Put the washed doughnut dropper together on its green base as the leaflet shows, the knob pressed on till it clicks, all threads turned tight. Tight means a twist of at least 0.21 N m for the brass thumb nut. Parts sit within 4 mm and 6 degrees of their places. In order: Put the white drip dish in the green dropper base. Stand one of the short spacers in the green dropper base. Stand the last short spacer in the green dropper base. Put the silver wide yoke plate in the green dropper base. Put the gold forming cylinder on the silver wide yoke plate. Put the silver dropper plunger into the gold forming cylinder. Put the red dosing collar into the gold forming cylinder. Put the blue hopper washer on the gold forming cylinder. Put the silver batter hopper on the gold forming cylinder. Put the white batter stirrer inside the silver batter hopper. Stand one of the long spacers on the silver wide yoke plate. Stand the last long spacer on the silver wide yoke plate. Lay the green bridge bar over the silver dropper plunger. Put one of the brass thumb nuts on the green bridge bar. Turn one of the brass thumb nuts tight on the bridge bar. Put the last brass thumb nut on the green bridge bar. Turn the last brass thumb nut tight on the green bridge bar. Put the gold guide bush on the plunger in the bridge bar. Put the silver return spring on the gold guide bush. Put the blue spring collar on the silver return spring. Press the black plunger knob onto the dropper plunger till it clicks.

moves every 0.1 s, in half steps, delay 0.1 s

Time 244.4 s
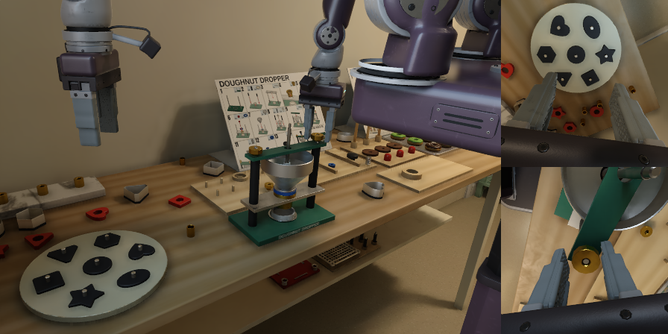C522 R541568466500600500404500527038e564445464 L441548397499600500494500400060e494445393

R503498501500392500500
R503498501500390500500
R504498500500390500500
R504498500500392500500
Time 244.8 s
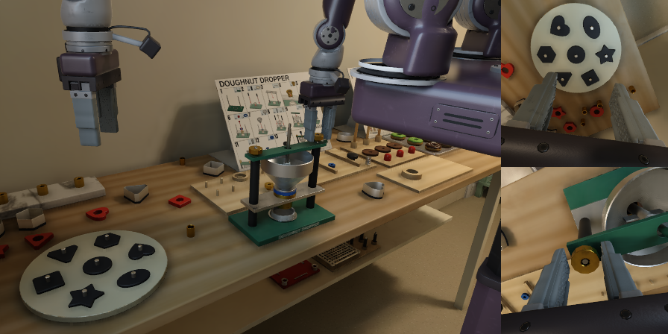C522 R541567466500600501415500447038e564445464 L441548397499600500494500400060e494445393

R503500501500392500500
R503500501500392500500
R502498499500390500500
R503498501500392500500
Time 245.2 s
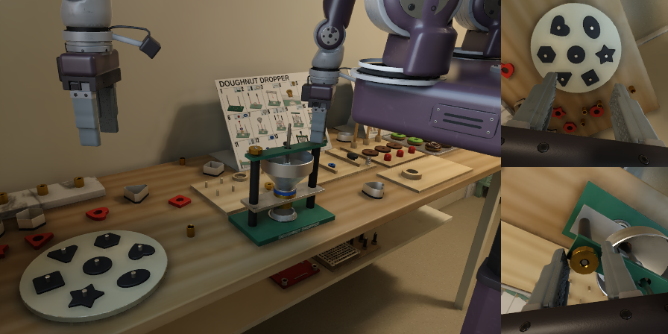C522 R541568466500600500482500402038e564445464 L441548397499600500494500400060e494445393

R503500501500392500500
R503498501500390500500
R504498500500390500500
R503498501500392500500
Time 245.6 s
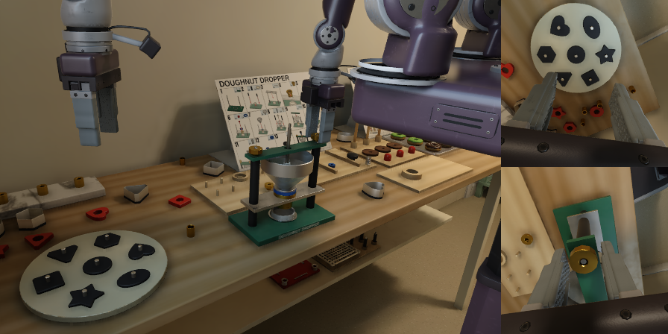C522 R541567466500600500561500421038e564445464 L441548397499600500494500400060e494445393

R503498501500392500500
R503498501501392502500
R502500499501392502500
R502500499500392500500
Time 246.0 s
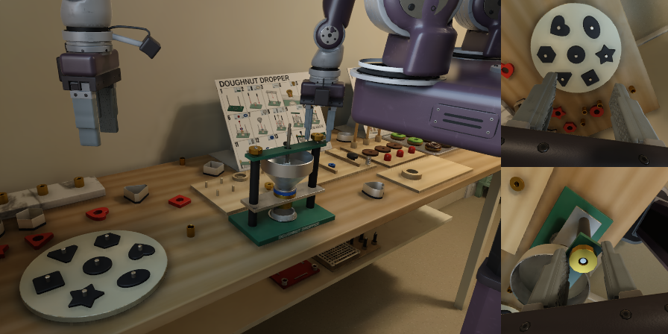C522 R541567466500600500600500491038e564445464 L441548397499600500494500400060e494445393

R503498501500392500500
R503498501500390500500
R504498500500398500500
R504498500500438500500
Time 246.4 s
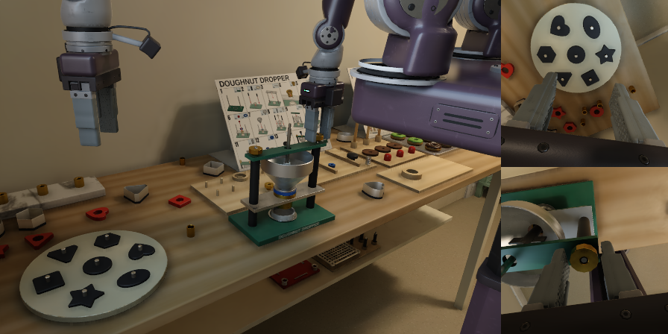C522 R541568466501600500574499568038e564445464 L441548397499600500494500400060e494445393

R503498501499478503500
hold
R503500501500502500488
hold
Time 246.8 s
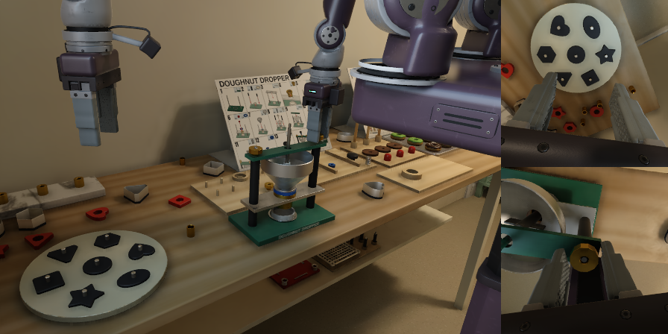C522 R542567466500600500560500580038e564445464 L441548397499600500494500400060e494445393

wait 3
R504498500500500500496
hold
hold
R504498500500546500500
R504498500500592500500
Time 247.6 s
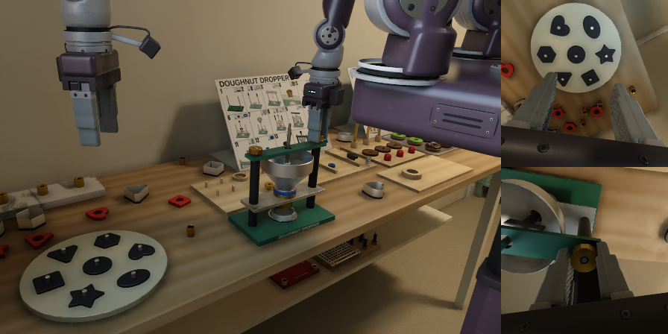C522 R541568466500600500560500580029e564445464 L440548397499600500494500400060e494445393

R504498500500608500500
R504498500500610500500
R504498500500608500500
R504498500500608500500
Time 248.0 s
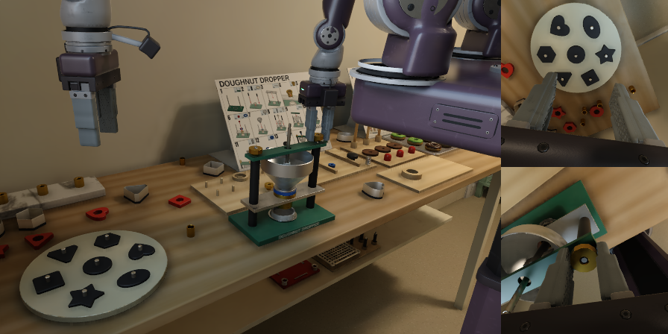C522 R541568466500600500599500516029e564445464 L440548397499600500494500400060e494445393

R505498501500610500500
R505498501500610500500
R507498500500610500500
R506498499500604500500
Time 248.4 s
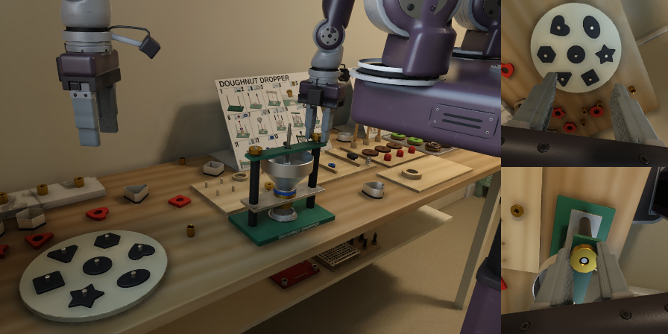C522 R541568466500600501578500438029e564445464 L440548397499600500494500400060e494445393

R506498499497578499500
R503498498497550499500
R503498498500538500500
R503498498500536500500
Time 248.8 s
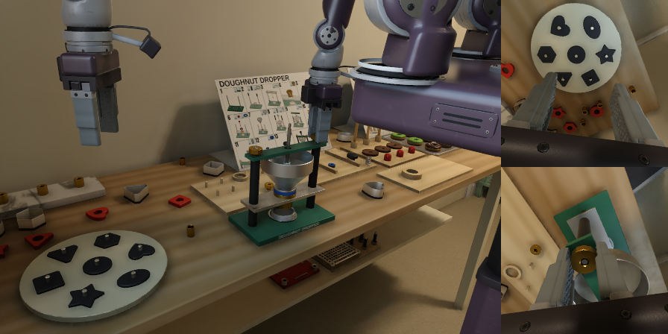C522 R541568466500600500529500404028e564445464 L441548397499600500494500400060e494445393

R503498498500536500500
R503498498500540500500
R503498498500566500500
R503498498500594500500
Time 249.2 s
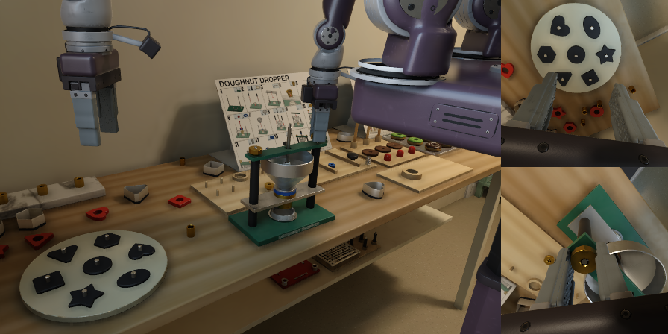C522 R541568466500600500500500400028e564445464 L441548397499600500494500400060e494445393

R503498498498606501500
R504498500498608501500
R504498500500608500500
R504498500500610500500
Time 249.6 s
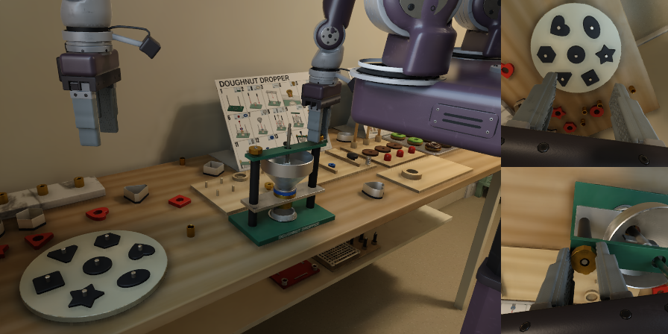C522 R541568466500600500431500428028e564445464 L441548397499600500494500400060e494445393

R504498500498610501500
R504498500498604501500
R504498500500578500500
R504498500500550500500
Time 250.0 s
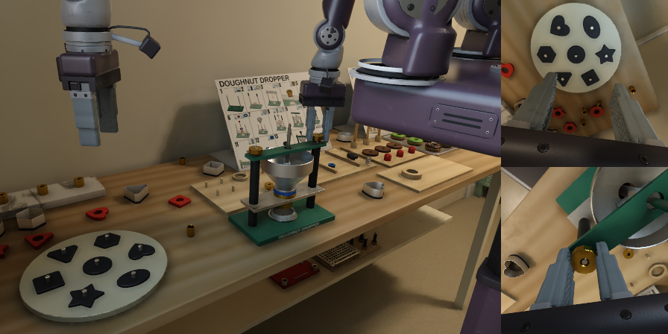C522 R541568466500600500400500502028e564445464 L440548397499600500494500400060e494445393

R504498500500538500500
R504498500500536500500
R506498499500536500500
R506498499500540500500
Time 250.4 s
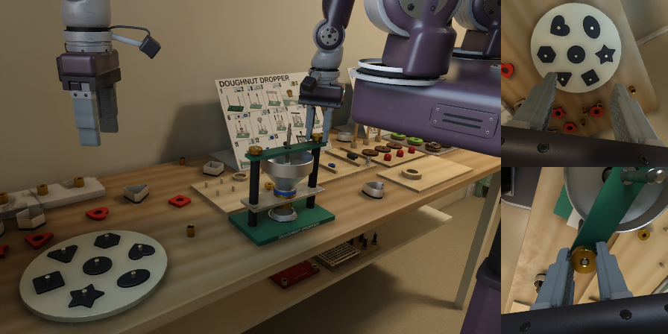C522 R541568466500600500406500535028e563445464 L441548397499600500494500400060e494445393

R506498499500566500500
R506498499500594500500
R506498499500606500500
R506498499500600500510
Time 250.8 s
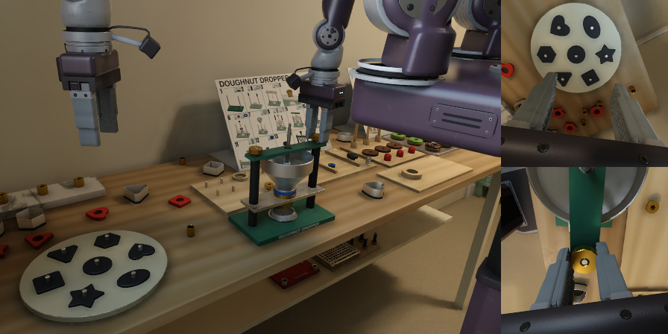C522 R541568466500600501435500576028e564445464 L440548397499600500494500400060e494445393

R506498499500564500500
R504498500498522501500
hold
R501500502500492500500
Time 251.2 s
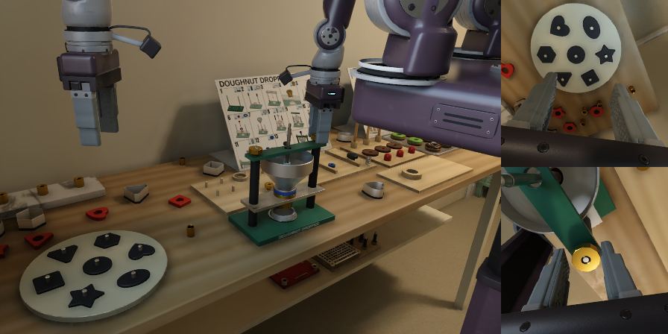C522 R542568466500600500479500598038e564445464 L441548396499600500494500400060e494445393

R501498502500454500500
R502498499500412500500
R503498498500394500500
R504498500500390500500
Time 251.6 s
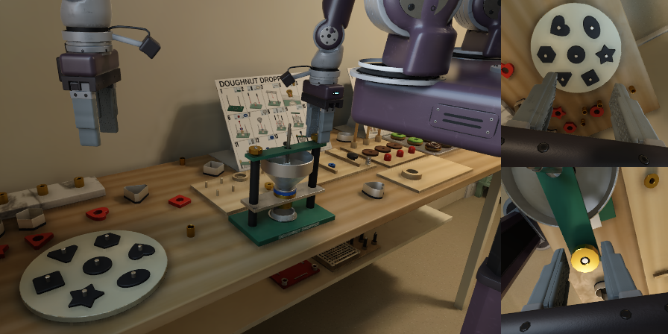C522 R541568466500600500447500585038e564445464 L441548397499600500494500400060e494445393

R503498501501392502500
R503500501500392500500
R503500501500390500500
R503498501500390500500
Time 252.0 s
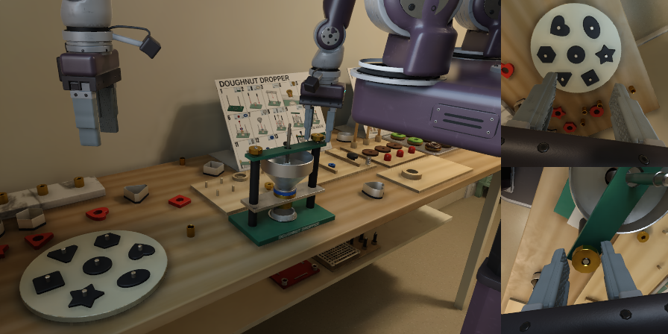C522 R542568466500600500402500518038e564445464 L441548397499600500494500400060e494445393

R503498501500392500500
R503498501500392500500
R504500500500392500500
R504500500500390500500
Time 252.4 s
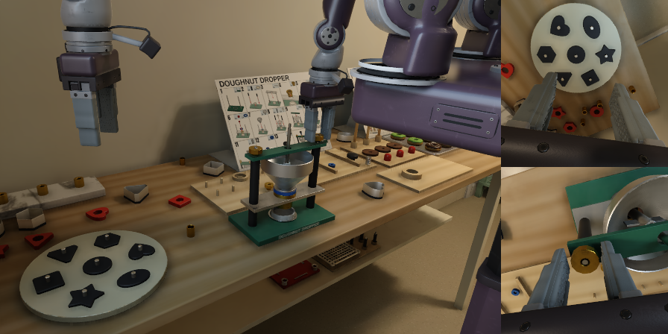C522 R541568466500600500421500439038e564445464 L441548397499600500494500400060e494445393

R503498501500392500500
R502498499500392500500
R502498499500390500500
R503498501500390500500
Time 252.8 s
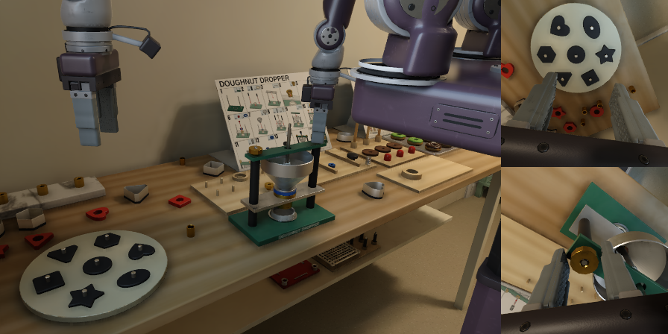C522 R542568466500600500492500400038e564445464 L441548397499600500494500400060e494445393

R503498501500392500500
R503498501500392500500
R503500501500390500500
R503500501501392502500
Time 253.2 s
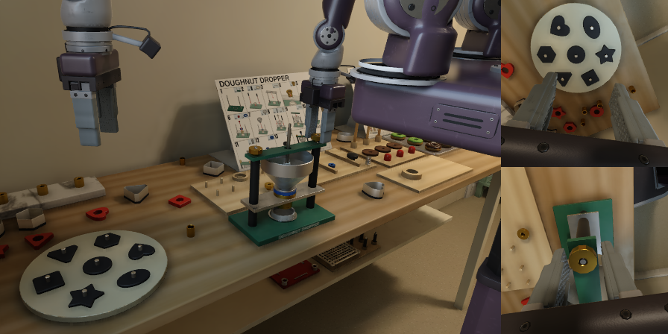C522 R542568466501600500569500427038e564445464 L441548397499600500494500400060e494445393

R503498501501392502500
R503498501500390500500
R504498500500390500500
R503498501500392500500
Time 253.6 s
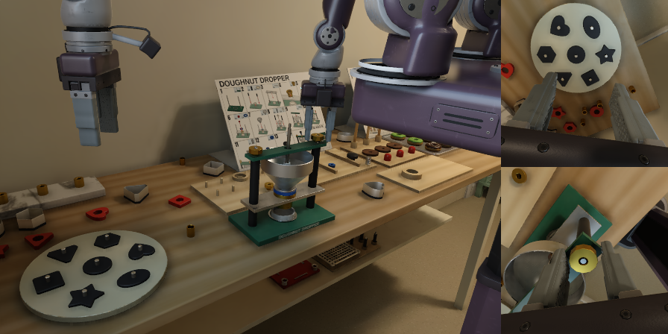C522 R541568466500600500600500502038e564445464 L441548397499600500494500400060e494445393

R502498499500392500500
R502500499500400500500
R503500501499438503500
R503498501499478503500
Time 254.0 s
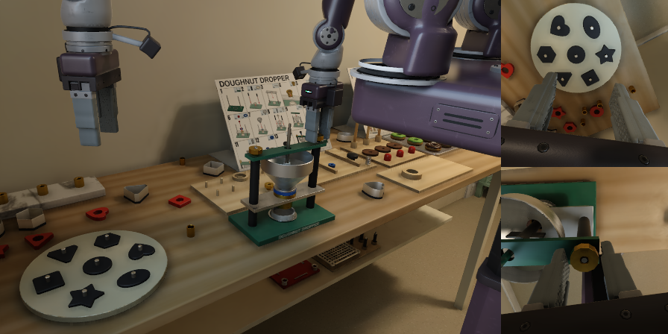C522 R541568466501600500568499574038e563445464 L441548397499600500494500400060e494445393

hold
R504498500500500500488
hold
hold
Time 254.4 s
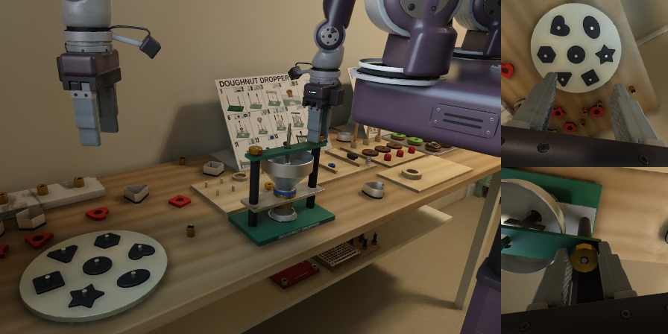C522 R541568466500600500560500580029e564445464 L441548397499600500494500400060e494445393

hold
R503498501500548500496
R503500501500594500500
R503500501500608500500
R504500500499608498500
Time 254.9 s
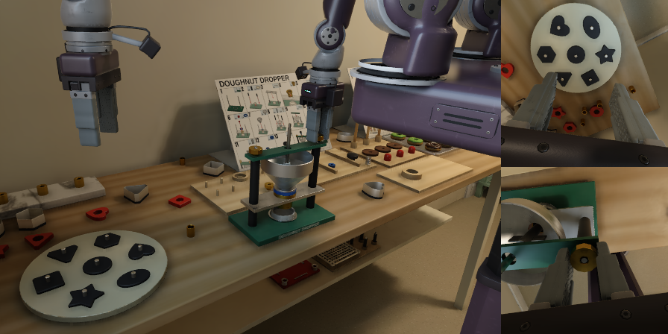C522 R541568466500600500584500554029e564445464 L441548396499600500494500400060e494445393

R504500500499608498500
R505500501500610500500
R505500501500608500500
R505498501499608498500
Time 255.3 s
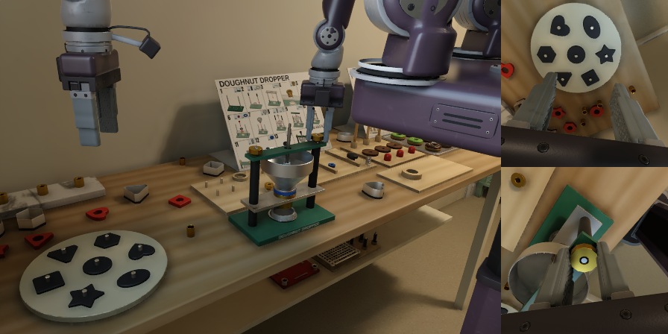C522 R541568466500600500597500475029e564445464 L440548397499600500494500400060e494445393

R507498500499610498500
R507498500500604500500
R507500500500578500500
R507498500499550498500
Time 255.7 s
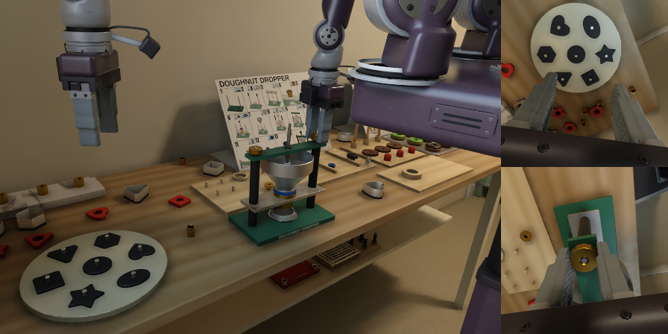C522 R541568466500600500548500412029e563445464 L440548397499600500494500400060e494445393

R507498500499538498500
R506500499499536498500
R506500499500536500500
R508500498500542500500
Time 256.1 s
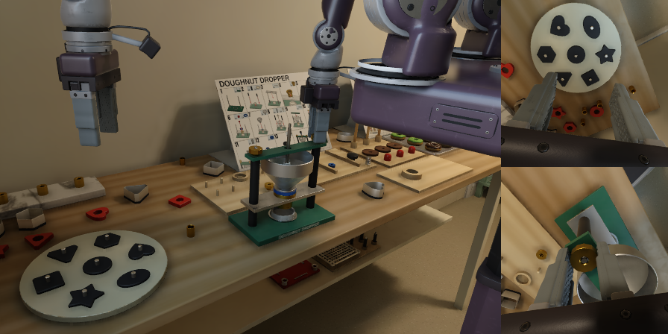C522 R541568466500600500515500401029e563445464 L441548397499600500494500400060e494445393

R508500498499566498500
R508500498499594498500e506504499 Le498500501
R506500499499606498500
R508500498500608500500
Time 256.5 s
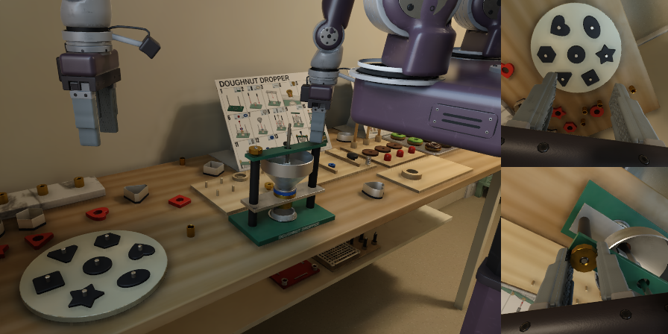C522 R541568466500600500465500406029e564445464 L440548397499600500494500400060e494445393

R506500499500610500500
R506500499498610501500
R506500499498608501500
R506500499499608498500
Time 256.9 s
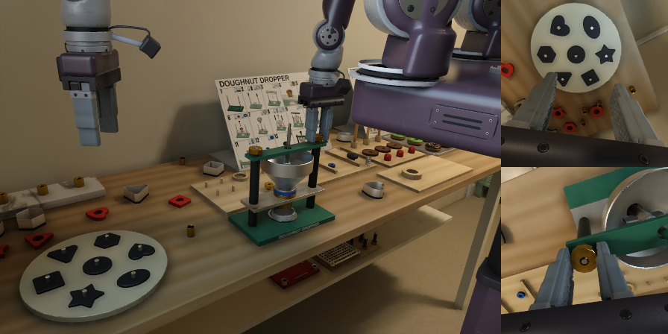C522 R541568466500600500407500462029e564446464 L441548397499600500494500400060e494445393

R505500497499610498500
R505498497500610500500
R505498497500610500500
R505498497500610500500
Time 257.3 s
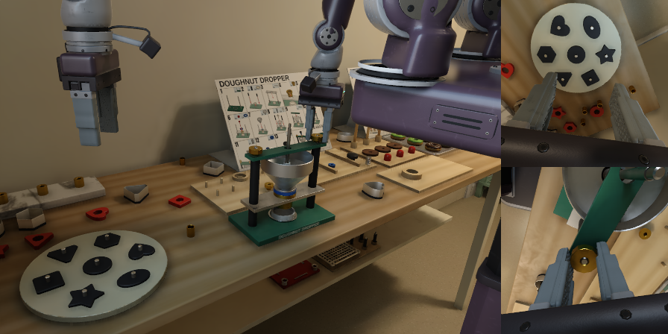C522 R541568466500600500410500543029e564446464 L441548397499600500494500400060e494445393

R505498497500608500500
R505498497500600500510
R505498497500562500508
R506498499500522500500
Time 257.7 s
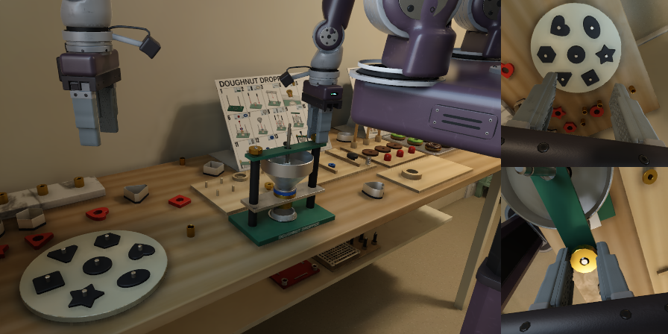C522 R541568466500600500469500595029e564446464 L441548397499600500494500400060e494445393

R503500501
hold
hold
R503498501500492500500
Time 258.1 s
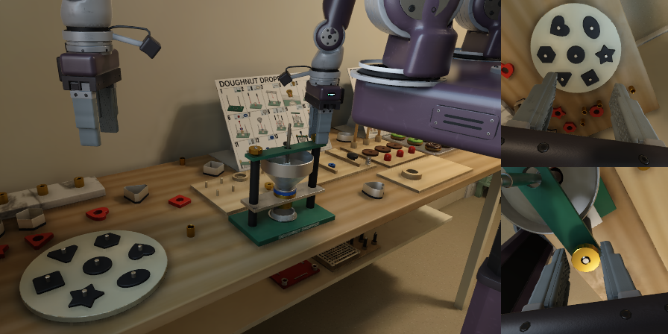C522 R542568466501600500479500598037e564446464 L441548397499600500494500400060e493445393

R503498501500454500500
R503498498501412502500
R503498498498394501500
R503498501500392500500
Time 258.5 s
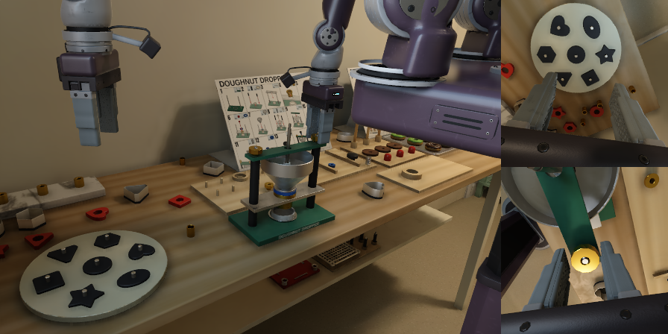C522 R542568466500600501447500585037e564446463 L441548397499600500494500400060e493445393

R501500502500392500500
R503500501500390500500
R503498501500392500500
R504498500500392500500
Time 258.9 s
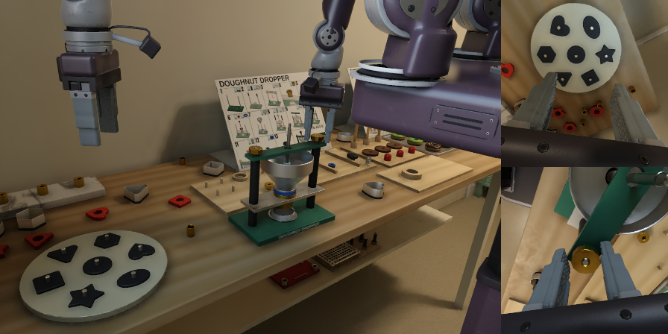C522 R541568466500600500402500517037e564446464 L441548397499600500494500400060e493445393

R504498500500392500500
R502498499500390500500
R502498499500390500500
R503500501500390500500
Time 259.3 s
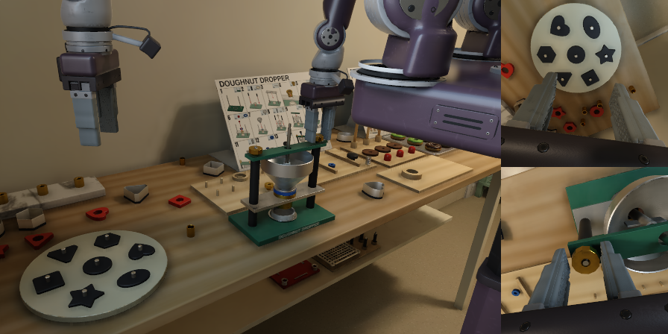C522 R542568466500600501421500439037e564446464 L441548397499600500494500400060e493445393

R503500501500392500500
R503498501500392500500
R503498501500390500500
R503498501500390500500
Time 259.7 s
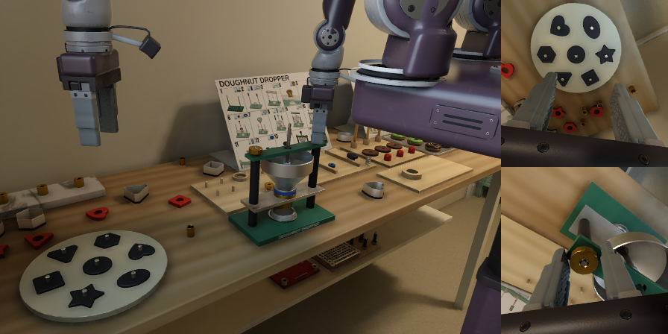C522 R542568466500600500492500400037e564446464 L441548397499600500494500400060e493445393

R503498501500392500500
R503498501500392500500
R503498501500392500500
R503500501500390500500
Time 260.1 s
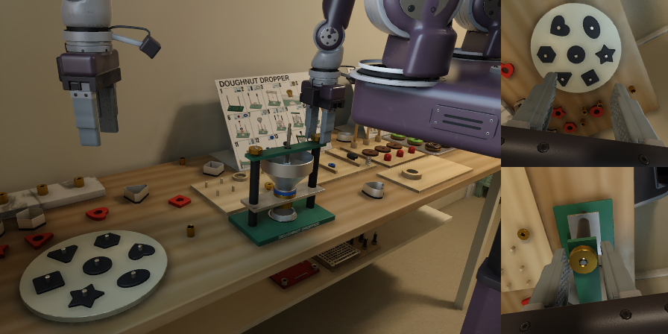C522 R542568466500600500568500427037e564446464 L441548397499600500494500400060e493445393

R502500499501390502500
R503498498501392502500
R504498500500392500500
R503498501500390500500
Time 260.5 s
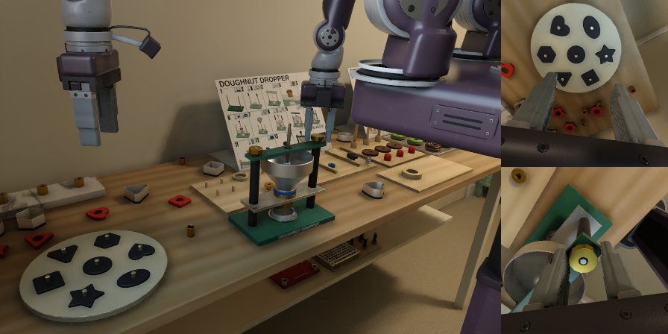C522 R541568466500600500600500501037e564446464 L441548397499600500494500400060e493445393

R503498501500390500500
R503498501500400500500
R503500501500438500500
hold
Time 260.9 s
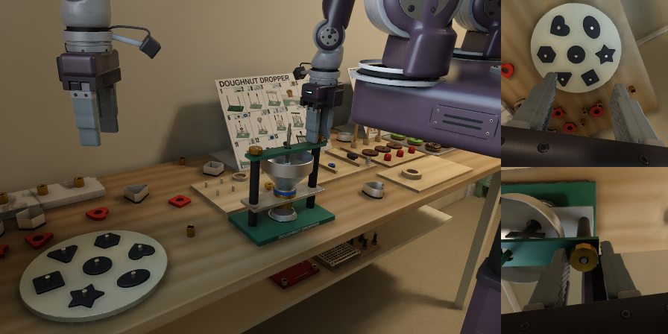C522 R542568466501600500568499574037e563446464 L441548397499600500494500400060e493445393

hold
R503498501498500501489
hold
hold
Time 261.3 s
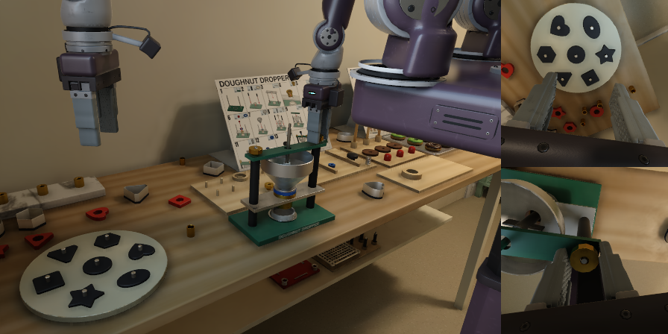C522 R541568466500600500560500580029e563446464 L441548397499600500494500400060e493445393

hold
R503498501501500502496
hold
hold
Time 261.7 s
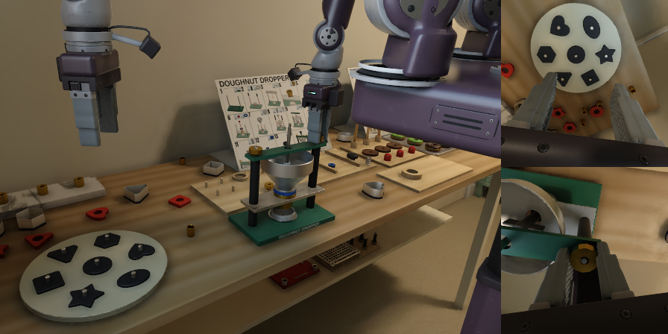C522 R541568466500600500560500580029e563446464 L441548397499600500494500400060e493445393

R503498501500546500500
R503498501500594500500
R503498501500610500500
R504498500500608500500
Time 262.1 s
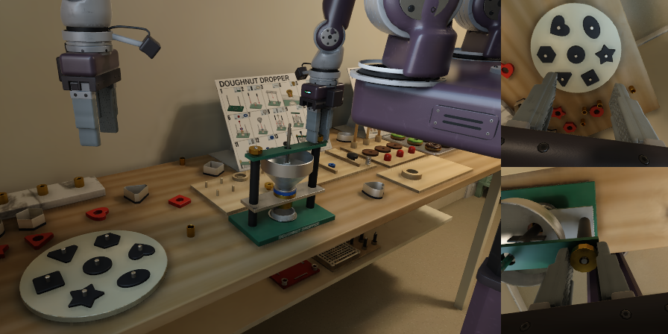C522 R541568466500600500584500555029e563446464 L441548397499600500494500400060e493445393

R504498500500608500500
R505498501500608500500
R505498501500610500500
R505498501500610500500
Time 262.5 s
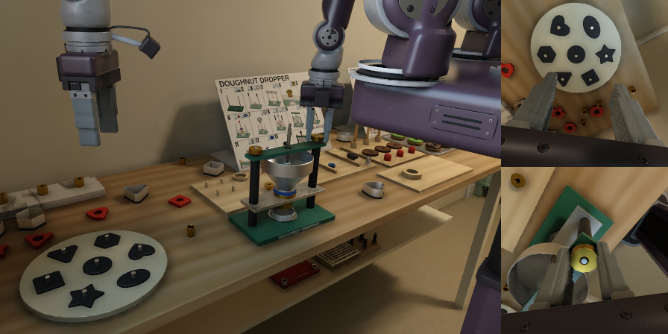C522 R541568466500600500597500475029e563446464 L440548397499600500494500400060e494445393

R507498500500608500500
R507498500500608500500
R507498500500610500500
R507498500500610500500
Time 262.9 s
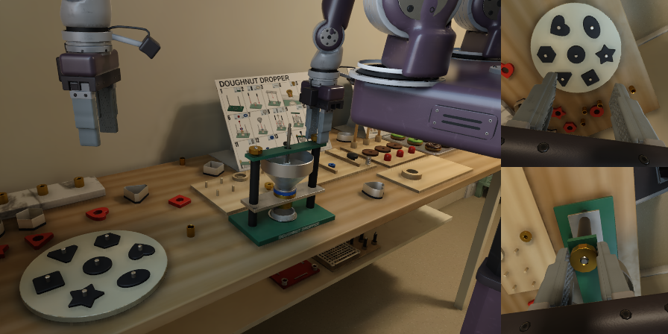C522 R541568466500600501547501412029e564446464 L440548397499600500494500400060e494445393

R509498499499610498500
R508498498497608499500
R508498498498608501500
R508498498500610500500
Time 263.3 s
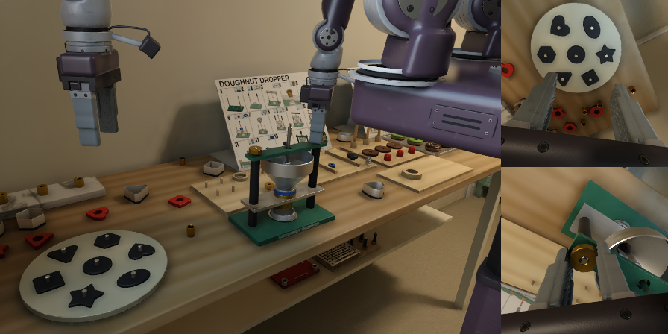C522 R541568466500600500466500406029e564446464 L440548397499600500494500400060e494445393

R508498498499610498500
R507498496499608498500
R507498496499608498500
R507498496497608499500
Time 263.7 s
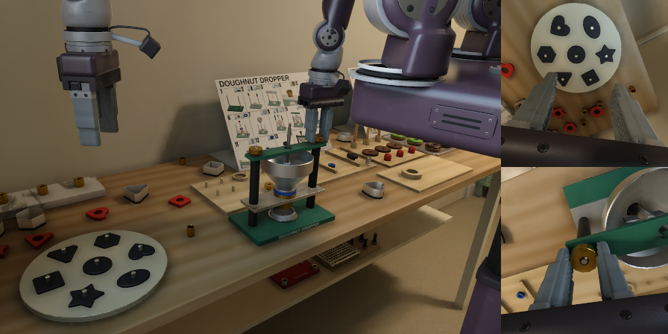C522 R541568467500600501407500463029e564446464 L441548397499600500494500400060e494445393

R505498497498610501500
R505498497500604500500
R505498497500578500500
R505498497500550500500
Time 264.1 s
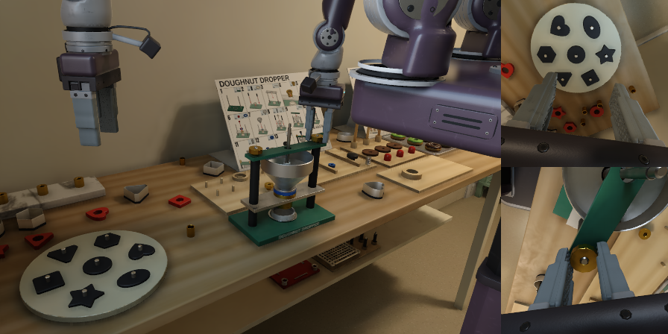C522 R541568467500600500409500542029e563446464 L441548397499600500494500400060e494445393

R505498497500538500500
R505498497500536500500
R505498497498536501500
R505498497498542501500
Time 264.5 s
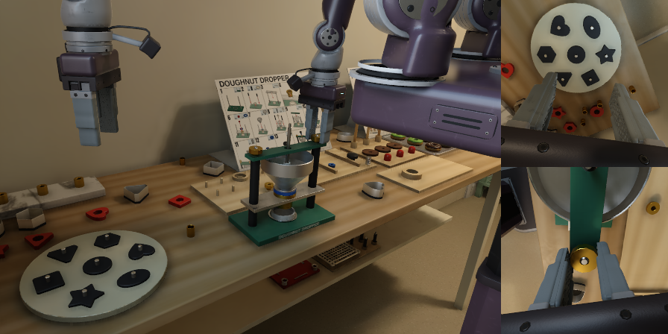C522 R541568467500600501429500570029e563446464 L441548397499600500494500400060e493445393

R503498498500566500500
R503498498499586498510
R503498498500560500508
hold
